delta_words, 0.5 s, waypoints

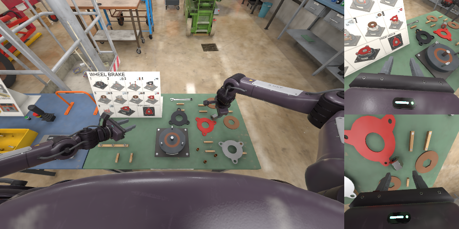R 292 627 424, 18 96 22, -9 -21 97, 60. L -228 571 305, 50 59 64, 79 0 -62, 46. Base. Head 0 57. Camera 708, 0 84 54, 100 0 0

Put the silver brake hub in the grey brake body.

R left 32 down 22 near 15 tipnear 9 ccw 18 tipright 15 L left 1 B500500500
